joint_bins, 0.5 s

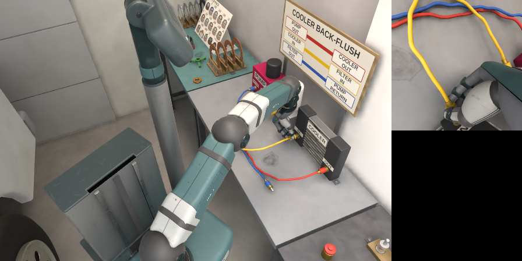R joints -94 57 51 65 -76, 37 662 813, 58 0 -81, -79 21 -57, 10, tips 15 31 125, 21 56 126, 4 57 126. Torso joints 482. Base. Camera 388 -119 1696, -53 46 -71, 72 69 -10

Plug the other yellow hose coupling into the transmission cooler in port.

130 135 117 130 128 0 130 137 121 127 121 124 128 125 125 128 128 128 128
